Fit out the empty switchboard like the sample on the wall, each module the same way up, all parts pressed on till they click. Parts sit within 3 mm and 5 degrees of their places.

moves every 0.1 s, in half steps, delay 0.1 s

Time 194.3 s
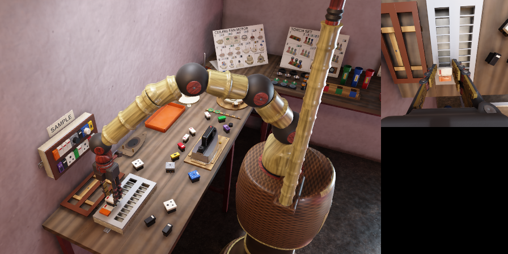C537 R417759472500600500590500456043e503626480

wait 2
R502500502
R502506502
R502512502
R502514502
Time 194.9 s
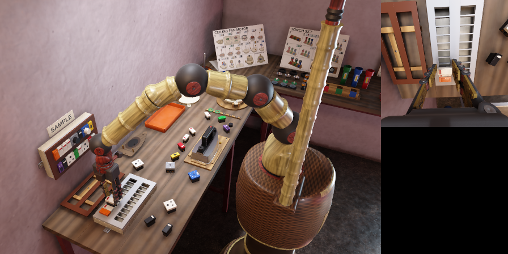C537 R417760472500600500590500456043e503627480

R502516500
R502518502
R502522502
R502530502
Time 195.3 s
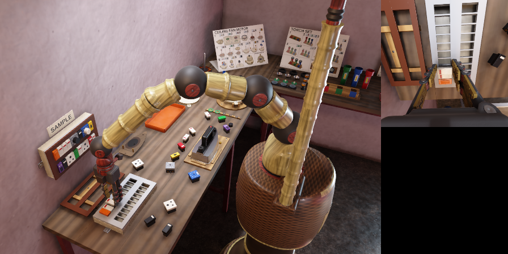C537 R417763472500600500590500457043e501629480

R502530500
R502530500
R502534500
R502534500
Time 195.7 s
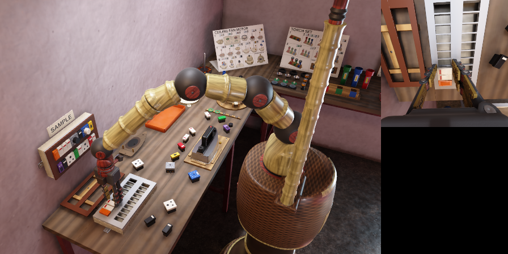C537 R417766472500600500590500457043e500632480

R502530500
hold
hold
R502512500
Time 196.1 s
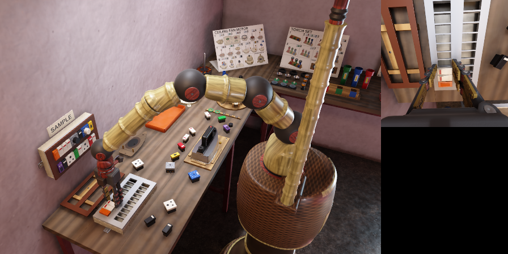C537 R417766472500600500590500457043e500632480

R502502500
R502496502
R502494502
hold
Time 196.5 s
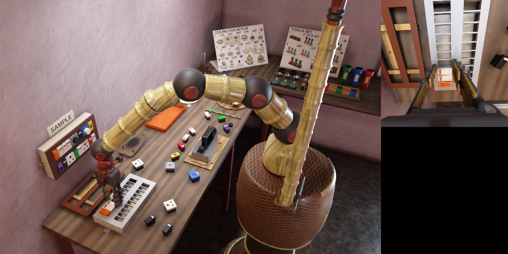C537 R417766472500600500590500457043e500631480

R502492500
hold
hold
R502494500500502500515
